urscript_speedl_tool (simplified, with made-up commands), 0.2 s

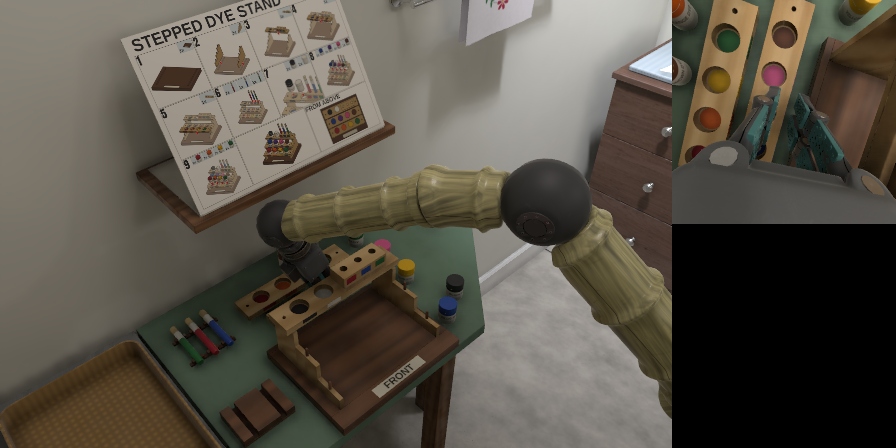R -64 919 927, 29 93 24, 65 0 -76, 22. Base. Camera 976, -3 63 77, 100 4 0

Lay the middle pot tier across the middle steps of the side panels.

speedl(in_tool([-0.023, -0.003, 0.054, 0.00, 0.00, 0.00]), a=5)
rq_move(206)
set_base([0.000, 0.000, 0.00])
